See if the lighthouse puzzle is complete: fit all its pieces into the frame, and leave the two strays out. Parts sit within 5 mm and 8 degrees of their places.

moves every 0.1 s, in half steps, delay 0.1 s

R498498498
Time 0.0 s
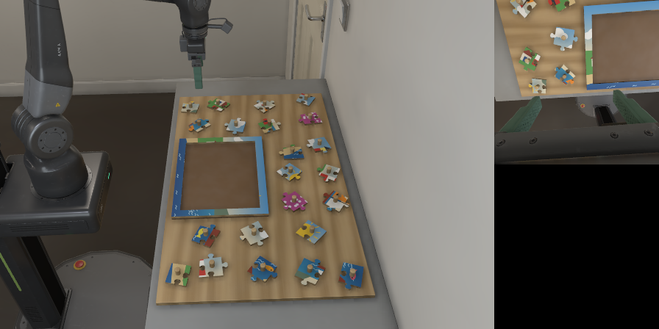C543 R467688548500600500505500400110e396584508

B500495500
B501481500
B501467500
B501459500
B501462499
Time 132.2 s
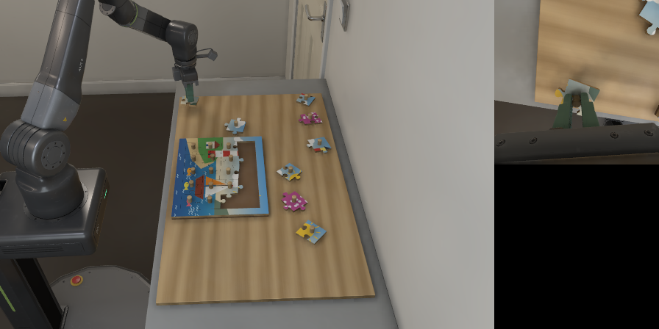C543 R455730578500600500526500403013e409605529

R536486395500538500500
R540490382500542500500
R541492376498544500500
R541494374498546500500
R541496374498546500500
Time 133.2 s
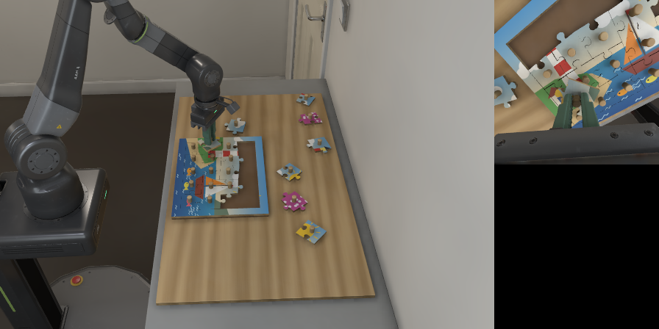C543 R477727510500600500443500418013e422595496

R543502376500544500500
R540504380500542498500
R537504389498540498500
R532504406498534500500
R525506427498526500500
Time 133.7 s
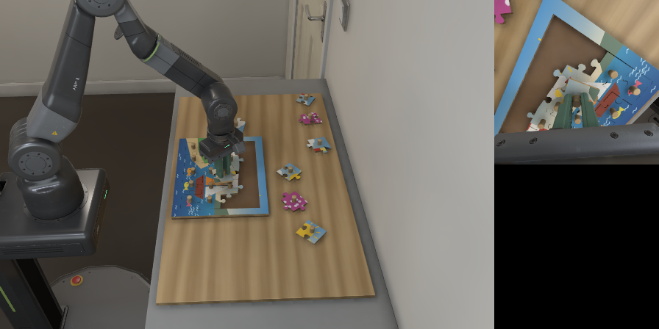C543 R486728481500600501418500443013e430596482

R517510453498516500500
R508514472500510500500
R504528487
R499540496
R500528500498500498500
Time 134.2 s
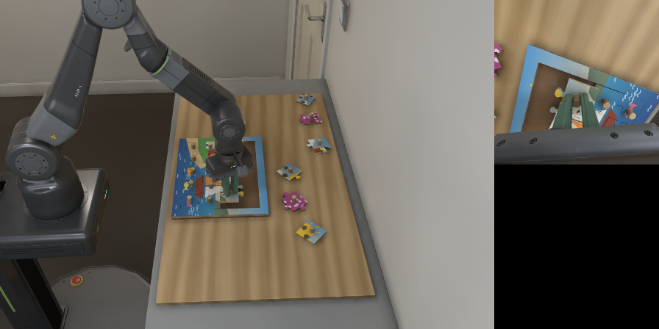C543 R490734471500600501411500454013e437600479

R498508500
hold
hold
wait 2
R498498502
hold
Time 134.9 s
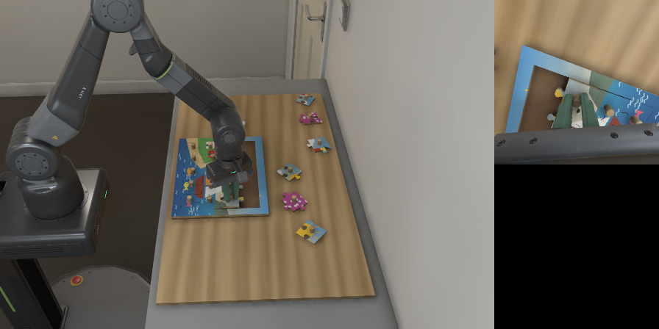C543 R490736471500600500411500454013e437601479

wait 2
R498500500
hold
R498504500
R498508498
R498508498
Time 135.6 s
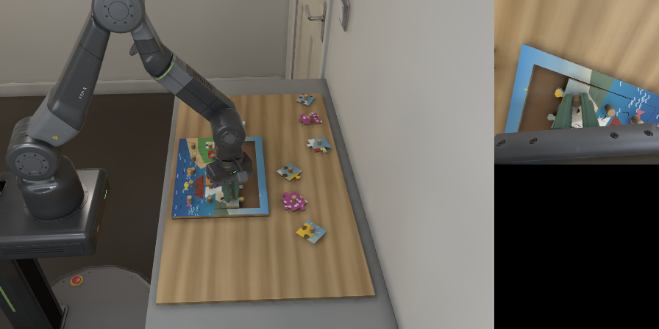C543 R490737472500600500411500454013e438601480

R498508500502498500500
R498506500
R498502498500500500500
hold
hold
R498500500500500500515
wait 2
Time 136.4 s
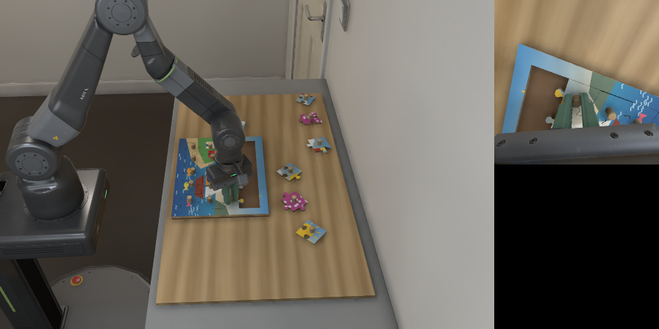C543 R490738471500600500412500453013e439602480

hold
hold
hold
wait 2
R500472500
R502446502
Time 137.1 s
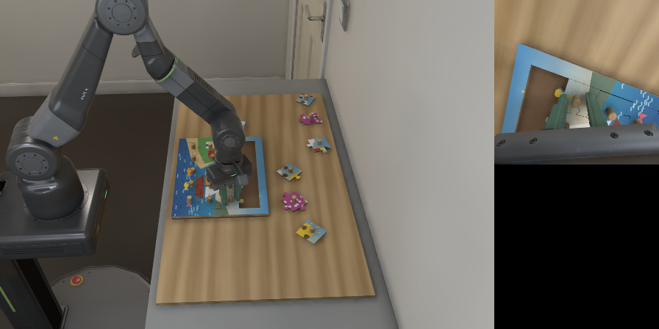C543 R490736472500600500412500453028e438601479

R517444518500492500500
R536458537500482500500
R560472557500472500500
R574482571500466500500
R583486580500464500500
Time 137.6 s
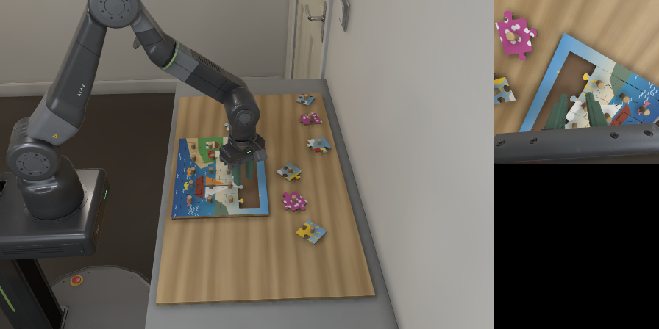C543 R503726483500600500423500437028e437601484

R586490584500462500500
R586494584500460500500
R586496584502460498500
R588498585502460498500
R588500585500460500500
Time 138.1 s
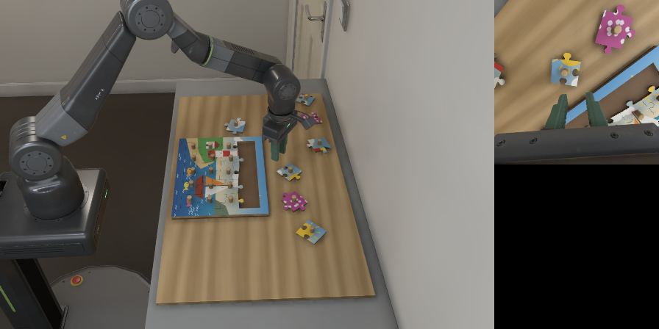C543 R528724506500600500452500412028e450616496

R588502583500460500500
R588502581502462498500
R581502576502464498500
R571504568502468498500
R552508550502476498500
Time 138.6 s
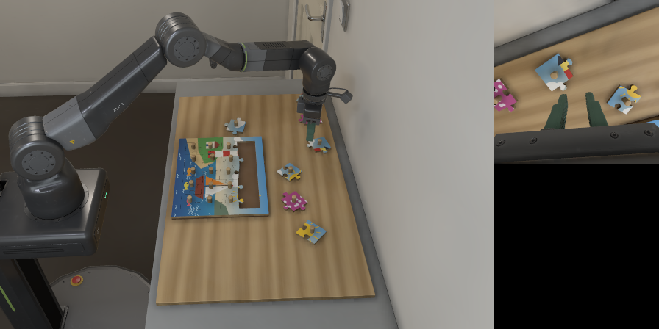C543 R551726528500600500485500401028e464643508

R536510533502484498500
R519504515
R505500503500498500500
hold
hold
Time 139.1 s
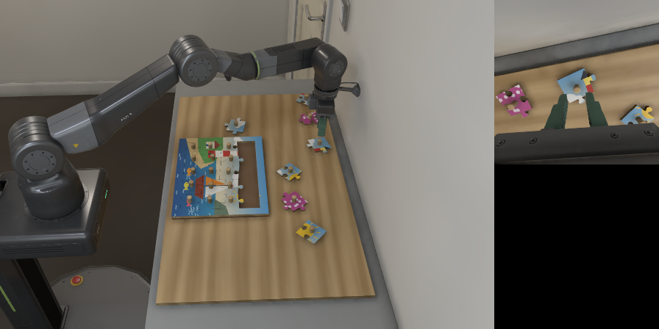C543 R557727533500600500493500400028e468654511

R497498496
hold
R497512496
R498538498
R498550498
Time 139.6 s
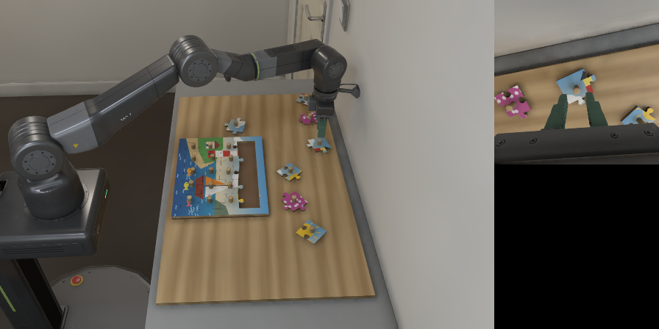C543 R556731532500600500493500400028e468655511

R498544498
R498530498
R498516498
R498506498
hold
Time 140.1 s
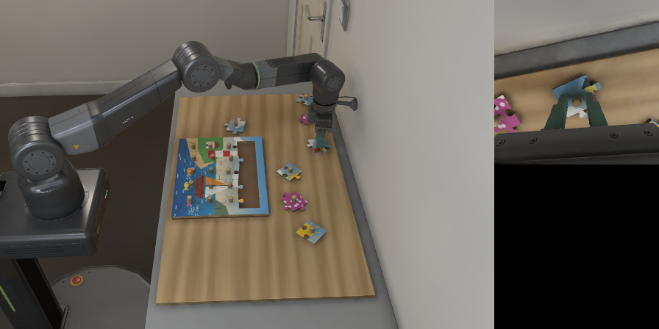C543 R557739533500600500493500400028e469658511

hold
R499498496502500500473
hold
hold
hold
